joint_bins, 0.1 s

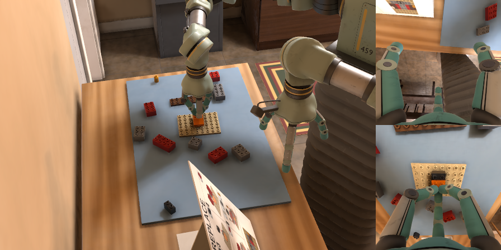R joints 74 70 -84 113 -130 101 80, 413 -385 62, 0 0 -100, -38 92 0, 2, tips 0 -9 146, 8 4 145, -7 4 145. L joints 100 12 -85 90 -121 120 -52, 482 -2 245, 0 0 -100, 0 -100 0, 142, tips 0 82 147, 71 -41 147, -71 -41 147. Torso joints 392. Base. Camera 1209 457 1066, -49 -55 -67, -72 69 -4

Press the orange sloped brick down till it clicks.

127 128 128 128 128 127 129 0 128 129 128 127 128 128 129 127 128 128 128 128 128 128 128 128 255 128 128 128 128 128 128 128 128 128 128 128 128 128
